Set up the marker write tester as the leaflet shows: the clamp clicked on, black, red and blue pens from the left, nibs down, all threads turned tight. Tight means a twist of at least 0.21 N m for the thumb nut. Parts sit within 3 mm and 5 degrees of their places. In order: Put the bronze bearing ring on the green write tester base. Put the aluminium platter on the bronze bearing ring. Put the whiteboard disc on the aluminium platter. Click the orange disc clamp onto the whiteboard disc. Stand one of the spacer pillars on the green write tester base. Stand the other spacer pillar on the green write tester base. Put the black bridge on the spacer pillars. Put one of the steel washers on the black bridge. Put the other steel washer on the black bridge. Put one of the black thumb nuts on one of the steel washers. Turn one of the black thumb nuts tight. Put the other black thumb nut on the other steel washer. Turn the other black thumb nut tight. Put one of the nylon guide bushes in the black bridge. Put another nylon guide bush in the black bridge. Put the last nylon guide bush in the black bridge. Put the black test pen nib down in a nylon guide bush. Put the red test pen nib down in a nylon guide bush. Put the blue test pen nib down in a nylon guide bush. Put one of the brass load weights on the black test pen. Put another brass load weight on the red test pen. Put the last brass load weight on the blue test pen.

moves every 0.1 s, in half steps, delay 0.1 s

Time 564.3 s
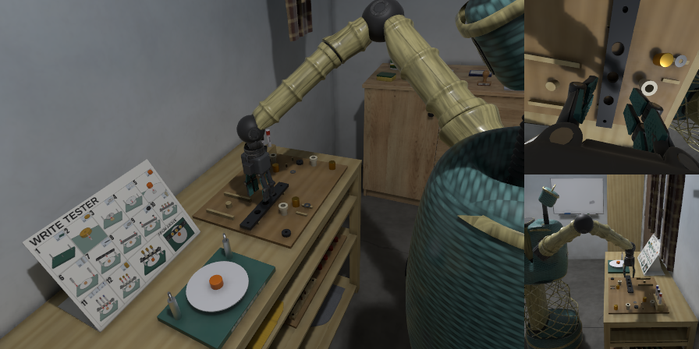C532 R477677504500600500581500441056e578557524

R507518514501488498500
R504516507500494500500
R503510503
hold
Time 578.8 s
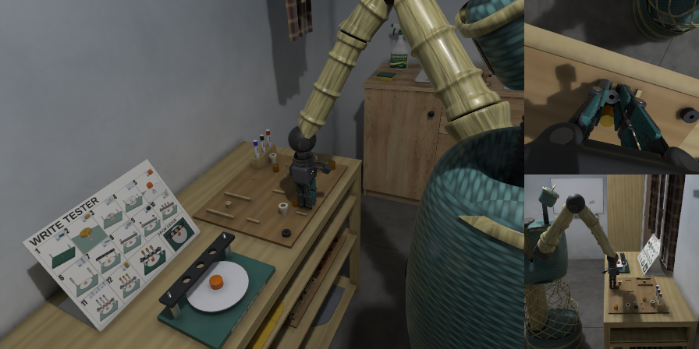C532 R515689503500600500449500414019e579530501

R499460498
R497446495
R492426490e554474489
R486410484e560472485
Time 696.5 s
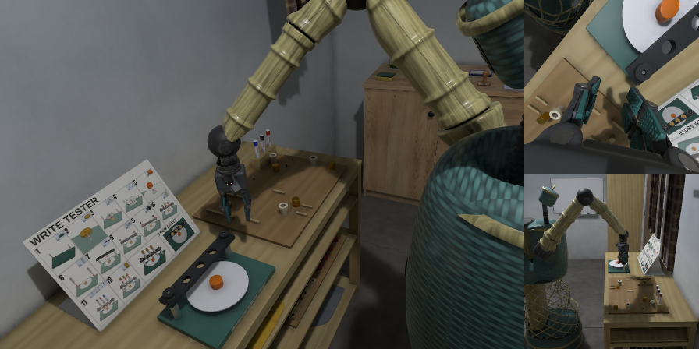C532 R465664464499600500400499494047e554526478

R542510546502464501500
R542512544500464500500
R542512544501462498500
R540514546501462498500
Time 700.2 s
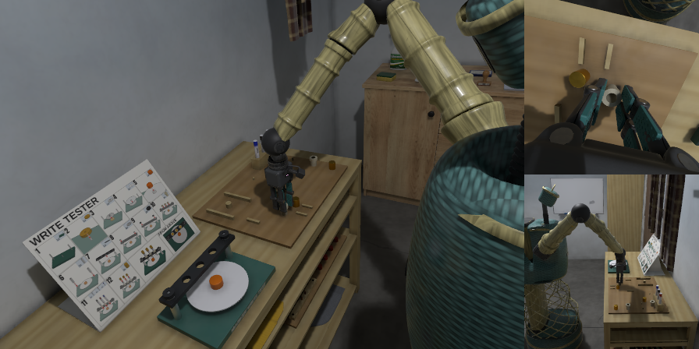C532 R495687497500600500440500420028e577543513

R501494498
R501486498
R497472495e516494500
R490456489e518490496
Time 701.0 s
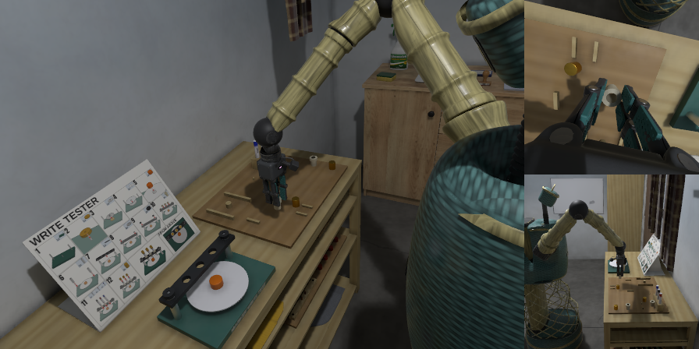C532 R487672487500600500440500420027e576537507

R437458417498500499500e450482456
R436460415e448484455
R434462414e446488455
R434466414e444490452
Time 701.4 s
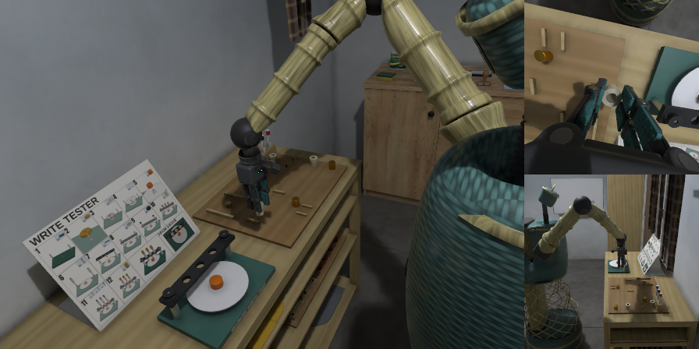C532 R475665472500600500440500420027e567534499

R436468415e444492452
R434470414e445496450
R434472414e445498448
R434474414e444500446
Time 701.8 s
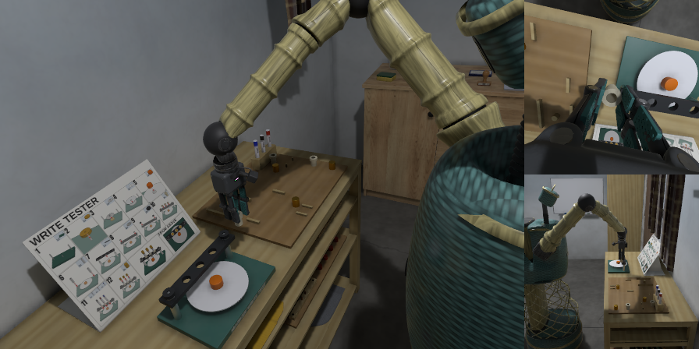C532 R459657451501600500440500420027e551532485

R434476412e442504445
R432482412e442508444
R432488414e441512441
R434494414e441516443
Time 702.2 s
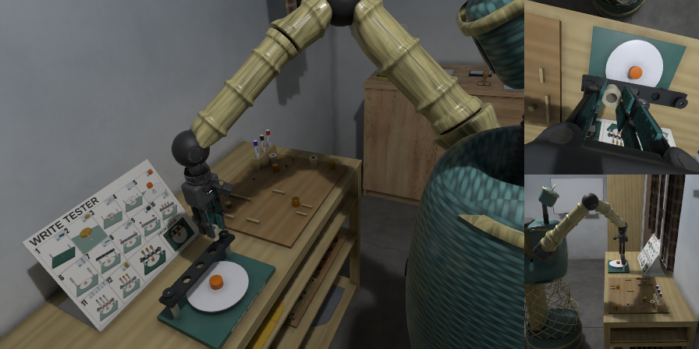C532 R446653434501600500440501420027e542533475

R438502420e444520446
R448510431e449522451
R459520444
R467528458
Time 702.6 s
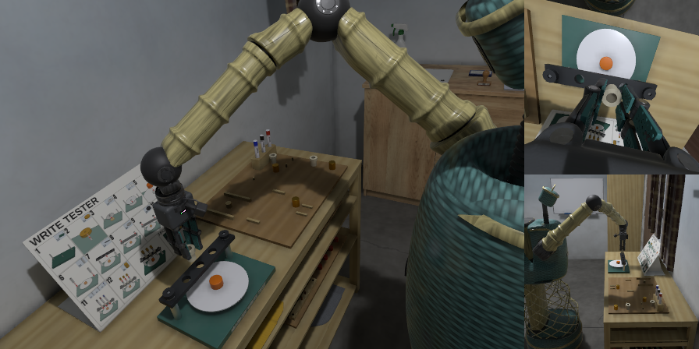C532 R433654418501600500440501420027e529537463

R478530474
R489526487
R495518495
R501512498
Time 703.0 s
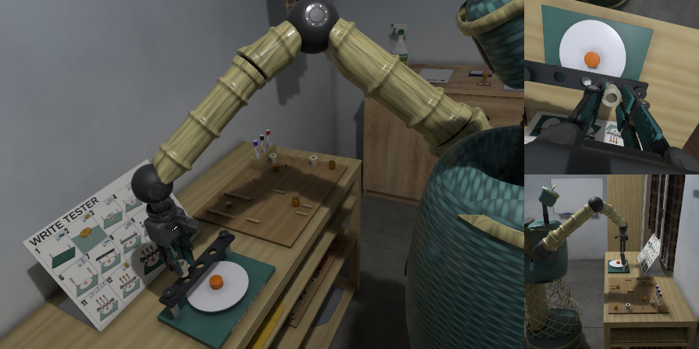C532 R429661413500600500440500420027e522542457

R500508500
hold
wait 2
R502502501
R501506502
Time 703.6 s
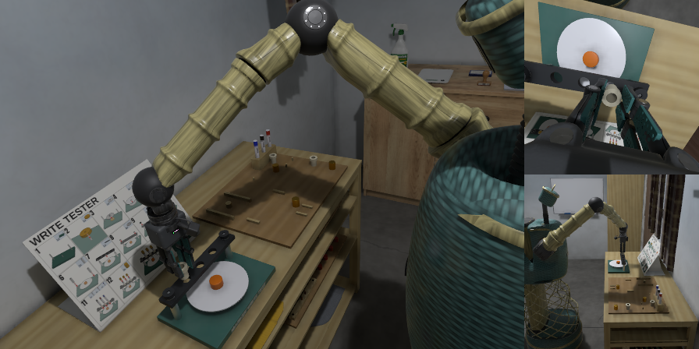C532 R429662413500600500440500420027e522542457

R501508504
R499510504
R499512502
R501512498
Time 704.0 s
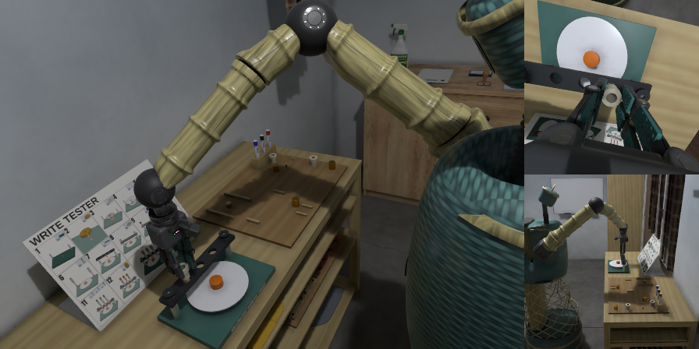C532 R429664414500600500440500420027e521543457

R501510498
R500508500
R500510500
R500510500e496510507
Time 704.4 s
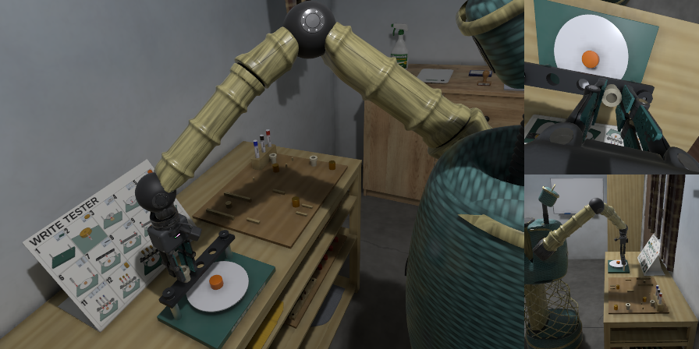C532 R429666413500600500440500420027e520544457

R500510500e496510507
R500510500e497506503
R501510498e496504499
R501512498e496504499
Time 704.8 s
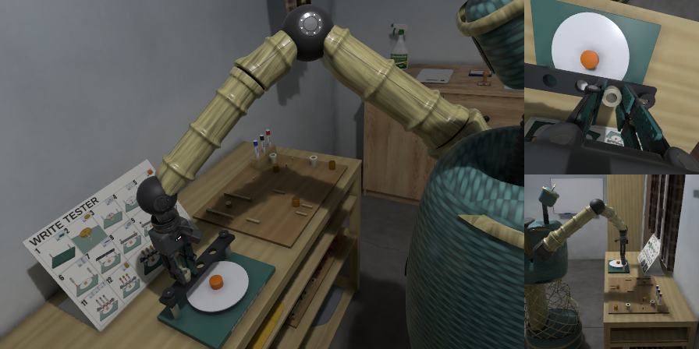C532 R429668414500600500440500420027e519545458

R500512500e496504499
R500510500
R500508500
hold
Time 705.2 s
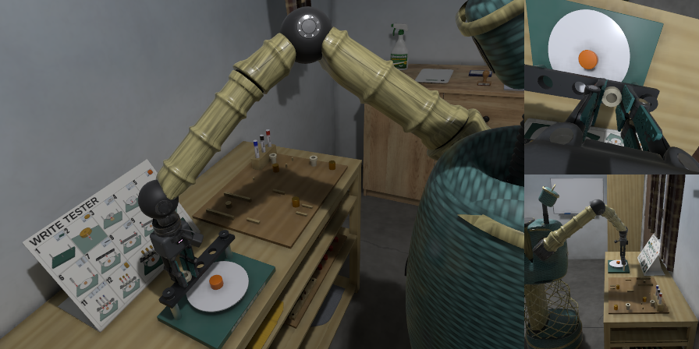C532 R429671413500600500440500420027e518546458

R502502501
hold
R500500500
R500500500500500500511
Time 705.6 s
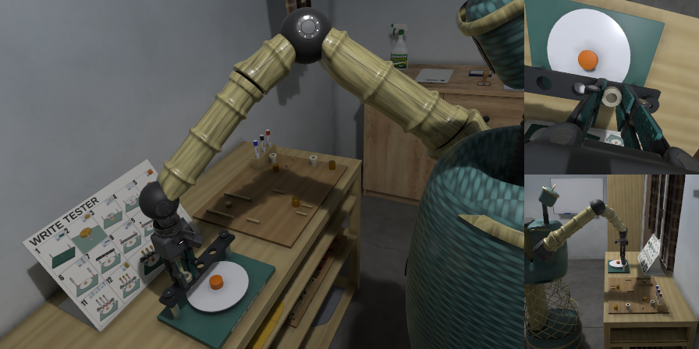C532 R429671413500600500440500420027e518547458

hold
hold
hold
R500496500
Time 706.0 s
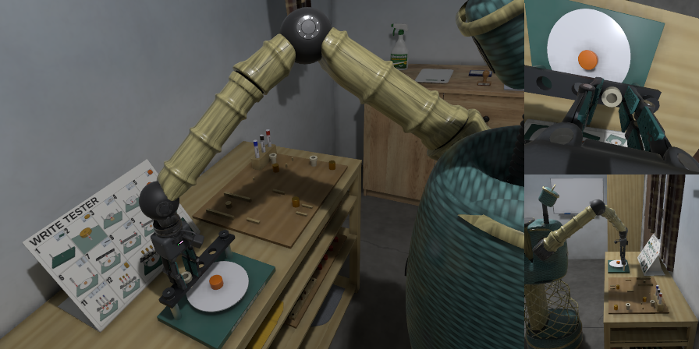C532 R429671414500600500440500420039e518547458

R500488500
R503478503
R510468515
R522462535
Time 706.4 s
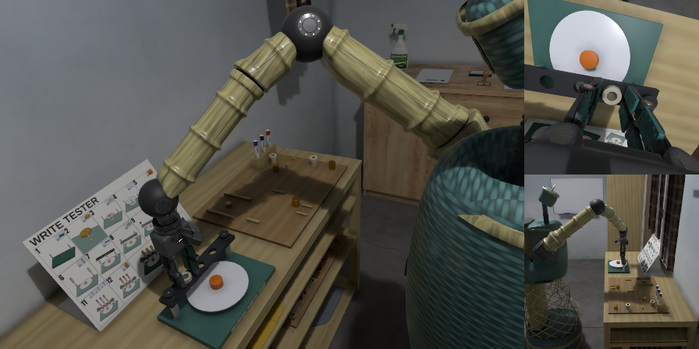C532 R429669414500600500440500420039e519545458

R538466560e547474550
R550476579500498500500
R555486589
R559492592e561482566
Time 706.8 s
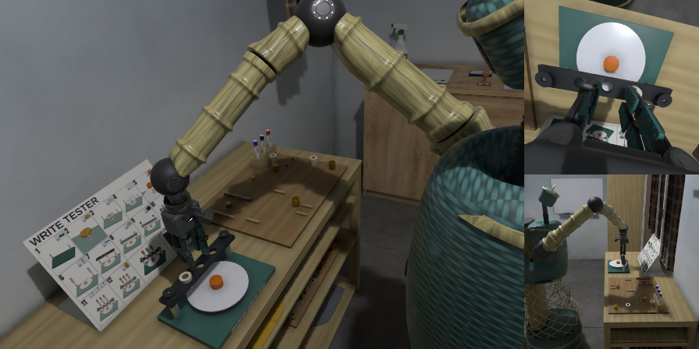C532 R438662428499600500441500419039e532538470

R561496592501498498500
R560498596
R558500594e562492562
R558502594500498500500e564498564
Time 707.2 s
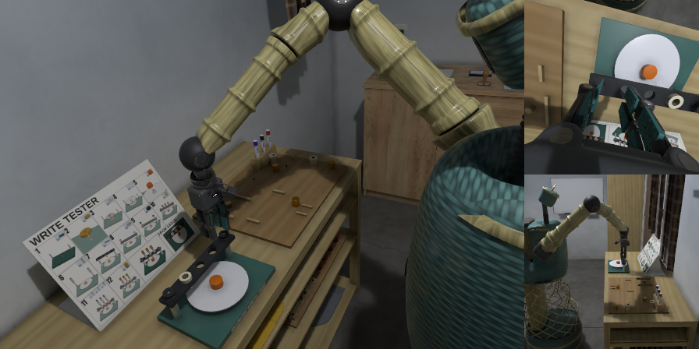C532 R451661449500600500441500419039e546536485

R560502596e565498558
R560504594501498498500e566502557
R561506592e564506554
R558506594502498499500e567506553
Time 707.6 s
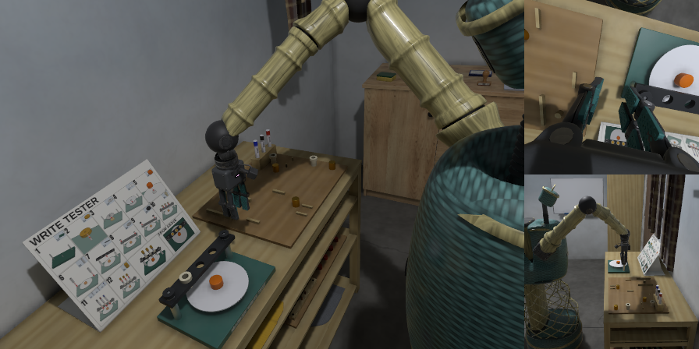C532 R464662469500600499443499418039e561536498

R560508594e567508551
R560508594e568510549
R558508594501498498500e569514545
R558508594e569516543
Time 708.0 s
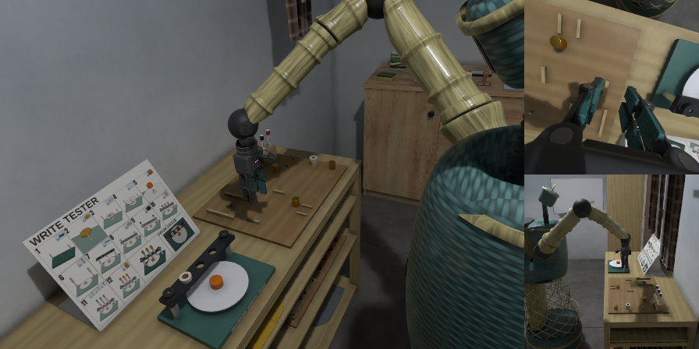C532 R477664489500600499444499417039e576539509

R558510594502498501500e570518541
R560510594502498501500e570518539
R560510594e569522537
R560510594501498498500e568524534
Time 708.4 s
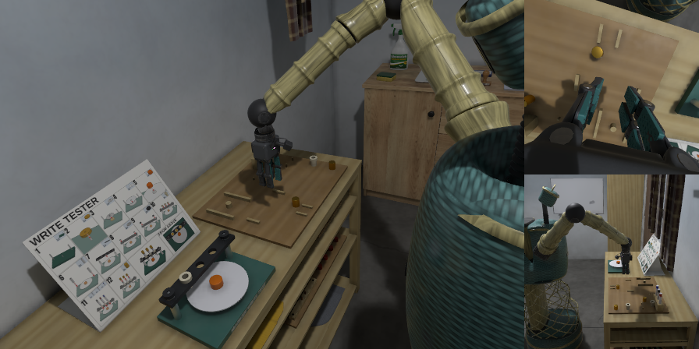C532 R490666510499600499445499416039e592543518

R560512594e566526532
R560512594502498499500e565526529
R559512592e563528527
R559512592e561530526
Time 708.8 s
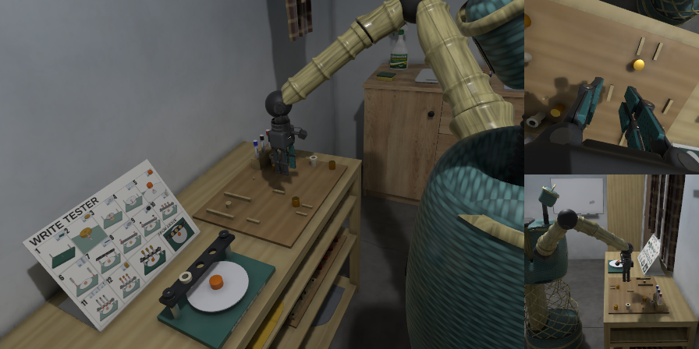C532 R503669530500600499446499416039e607550525

R558512594502498499500e560532524
R558512594
R557514591500498500500
R554514585e547532517
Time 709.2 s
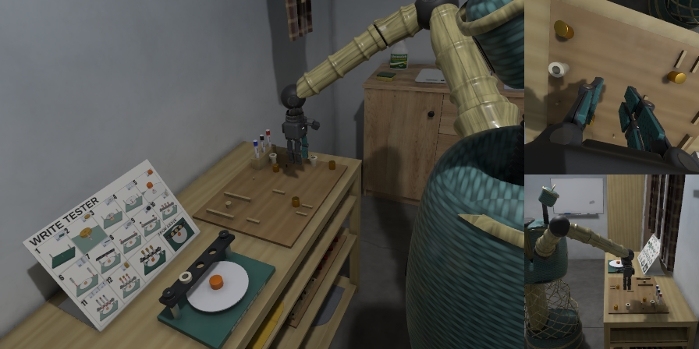C532 R515672551500600499448499415039e620557530

R549514575e540530515
R539512564502500499500e530524512
R532510552e520520509
R525510538
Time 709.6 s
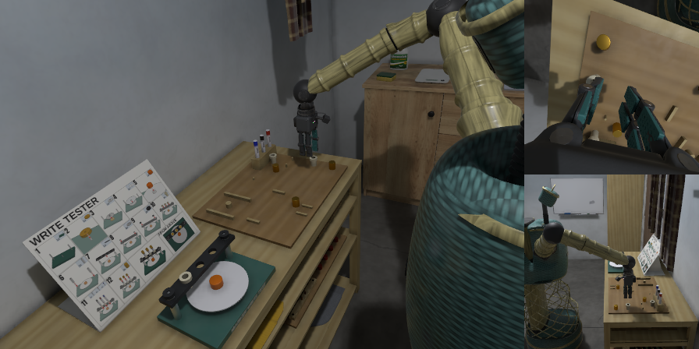C532 R524675565500600499448499415039e626562533

R518510527
R510510517
R504508509
R501504502
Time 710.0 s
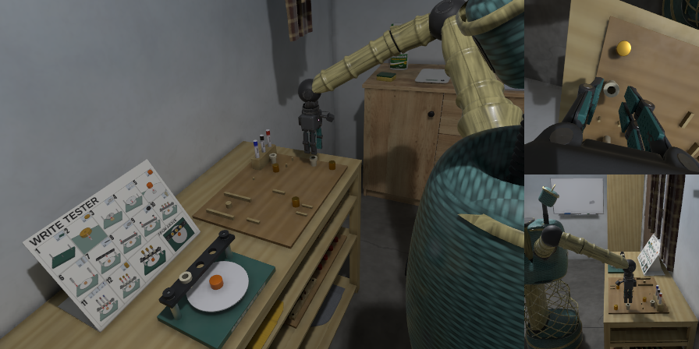C532 R529678572500600499448499415039e629565534

hold
R501500498
hold
hold
R499506498500500500508
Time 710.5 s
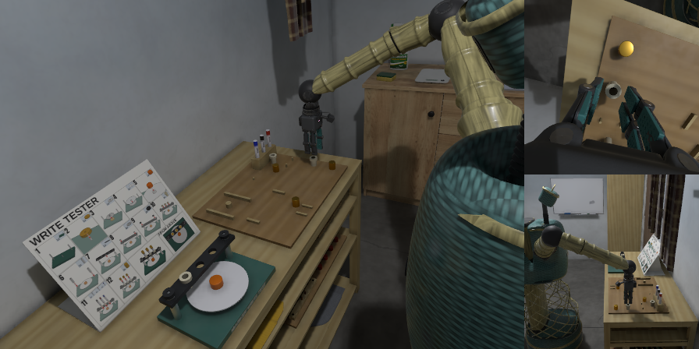C532 R529678572500600500448500415039e629565534

R497514497
R495524497
R495530497
R497528497e494514507
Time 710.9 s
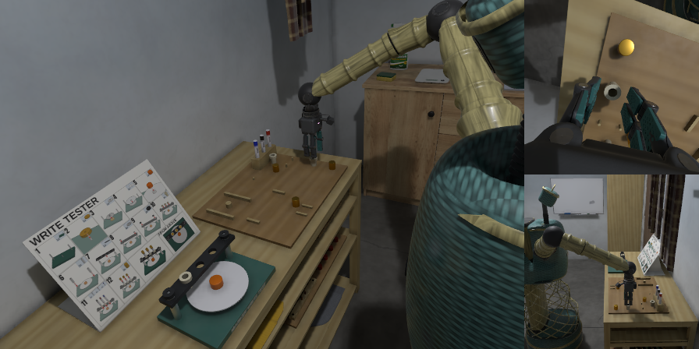C532 R528682572500600499448500415047e626566535

R501522498
R501514498
hold
R499500498
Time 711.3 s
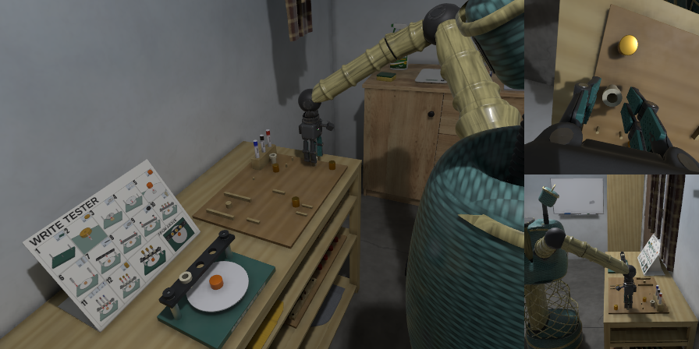C532 R528687572500600499448500415047e625568536

hold
R500500500
hold
R501498498500498500460
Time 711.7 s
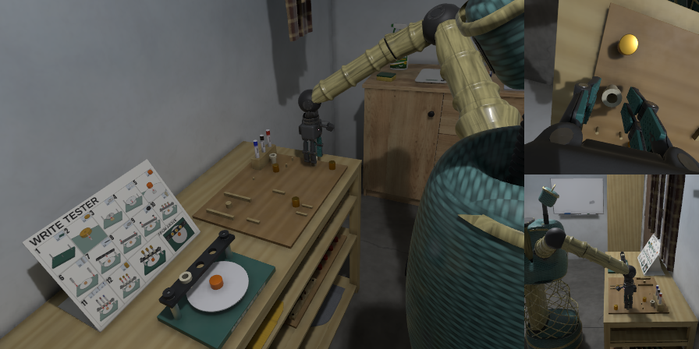C532 R528687572500600499448500415047e625568536

R501498498502498501460
R500500500502500501460
hold
R499498498
R499490498
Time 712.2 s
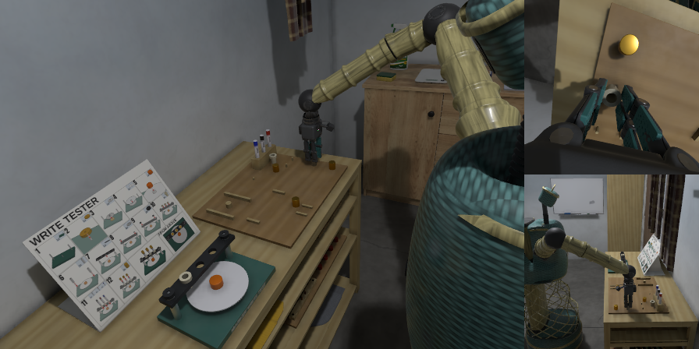C532 R528687572500600500449500414027e625568536

R499480498
R496462491
R489450480e509480490
R474444458e497472487
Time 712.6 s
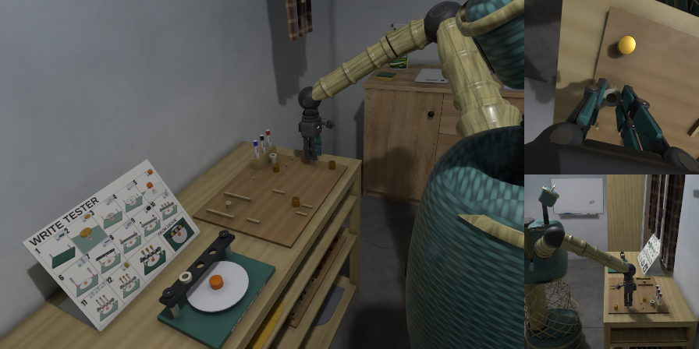C532 R527681570499600500448500414027e627565534

R459446435e480464482
R447454420e466458479
R443462411498500499500e458460479
R442468406e454462480
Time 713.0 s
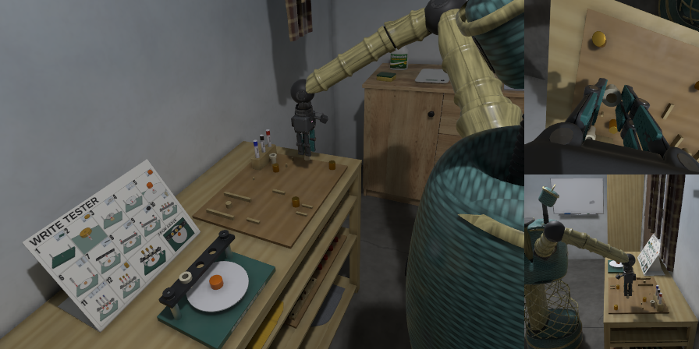C532 R520672559500600501448501414027e623558531

R442472406e450464479
R440476406e446466478
R440478406e445468475
R438480405e441470474
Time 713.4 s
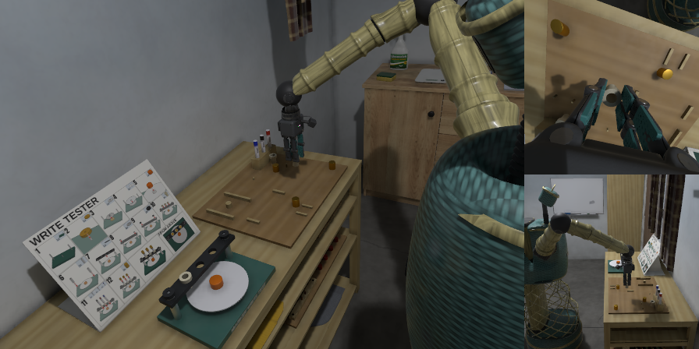C532 R506665536500600500448500414027e608548524

R439482403e437470471
R440484406e437472471
R440484406e436474469
R440486404e434476466
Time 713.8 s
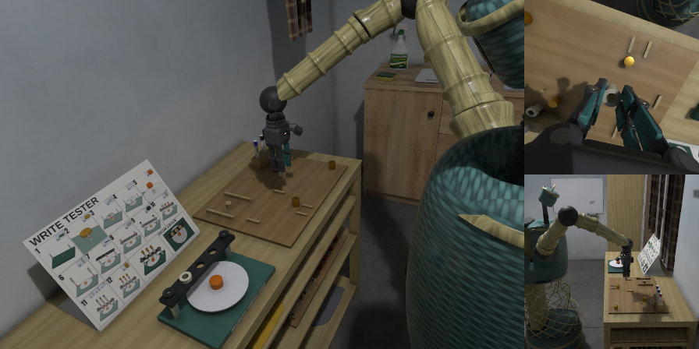C532 R493661516500600500448500414027e594541517

R439488401e431478463
R439488403e432480461
R438488405e432484459
R440490406e431486457
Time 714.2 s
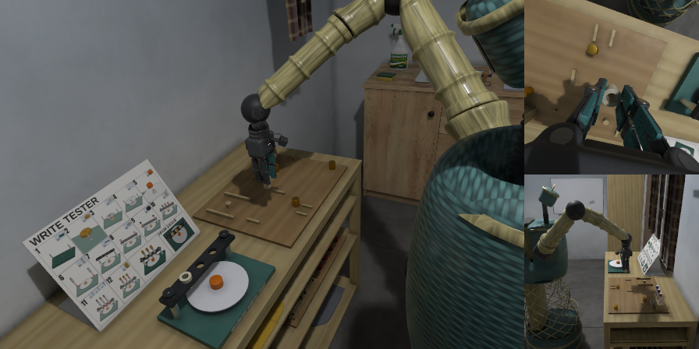C532 R482659497500600500448501414027e582537511

R440490404e431488455
R439490403e432490453
R440492404e432494451
R440494406e433496449
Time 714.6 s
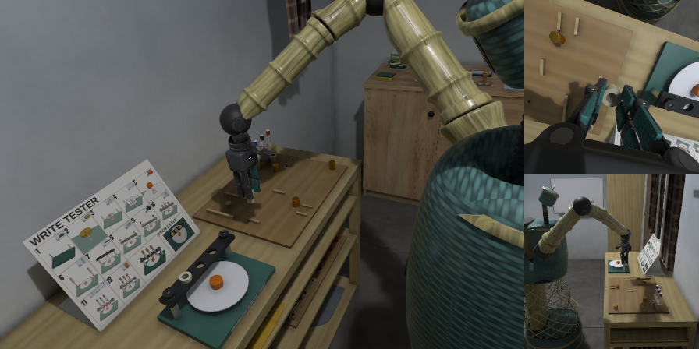C532 R469657477500600500448501414027e567534500

R438496405e431498447
R438496405e434500445
R440500404e434504443
R442502406e436506444
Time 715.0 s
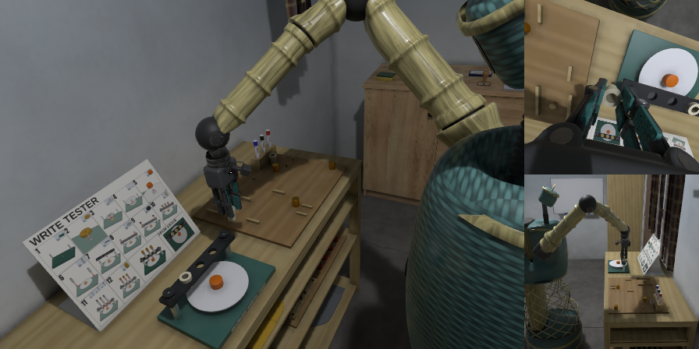C532 R454656454501600500448501414027e548534484

R443504409e438510444
R449506418
R457508429
R465510443
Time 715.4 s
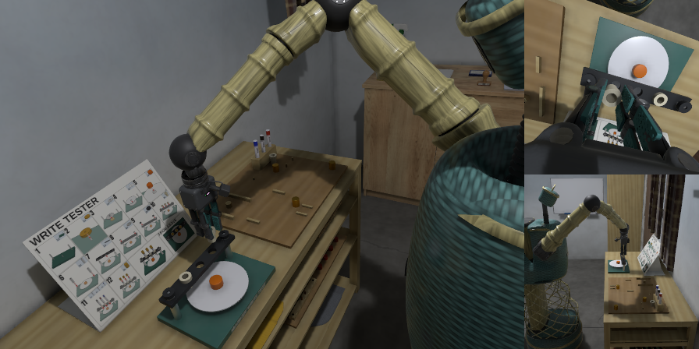C532 R444657437501600501448501414027e538536475

R472514456
R480516468e476516488
R487514480e483514495
R494512490e490508497
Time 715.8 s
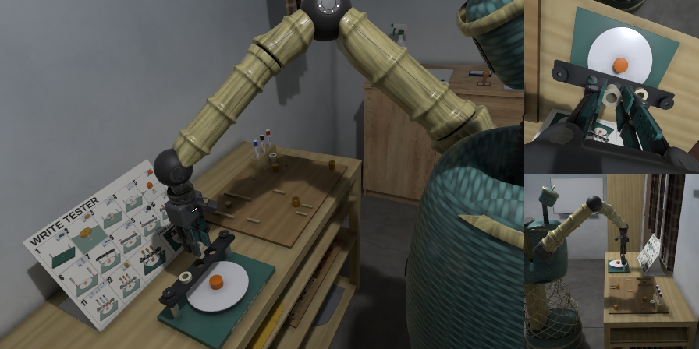C532 R437660426500600500448500414027e529539468

R499508496e496504499
Re500502500
hold
hold
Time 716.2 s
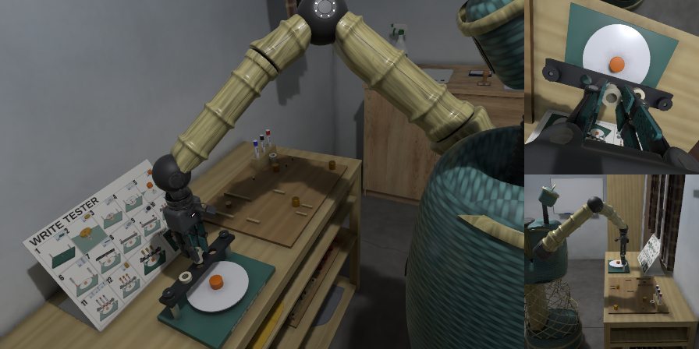C532 R436662425500600500448500414027e529540467

hold
R500502500
R500508500
R501510498
R501510498
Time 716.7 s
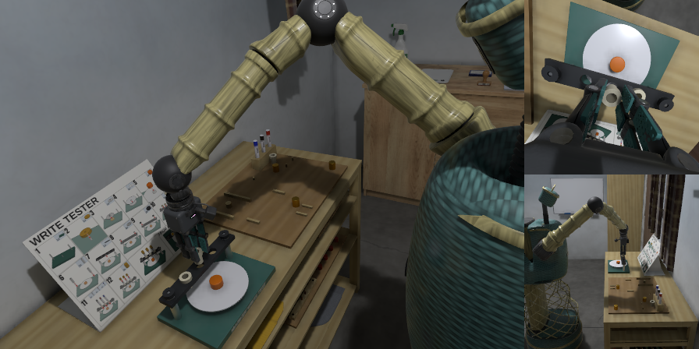C532 R436663425500600500448500414027e528540467

R500510500
R500512500
R500512500
R500510500
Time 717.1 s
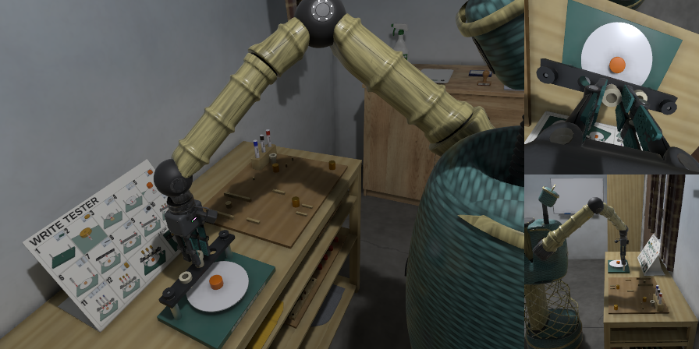C532 R436665425500600500448500414027e527541467

R500510500
R500510500
R500512500
R501512498
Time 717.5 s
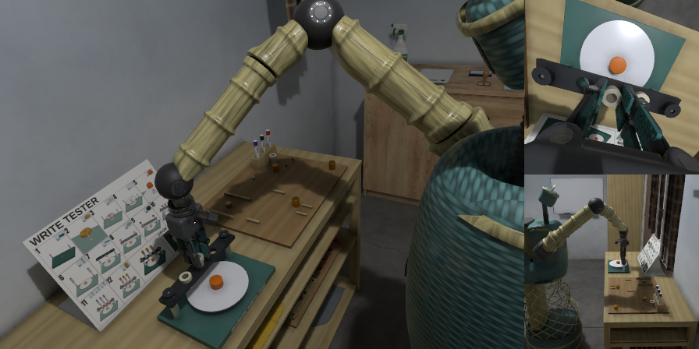C532 R436668425500600500448500414027e526542467

R501510498
R500510500
R500510500
R500512500
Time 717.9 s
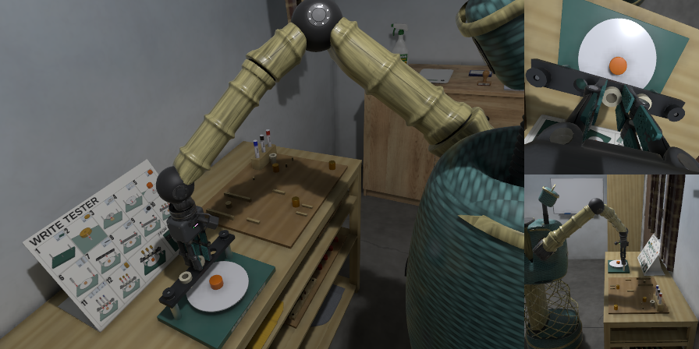C532 R436670425500600500448500414027e525543466

R500508500
hold
R500500500
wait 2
R500500500500500500511
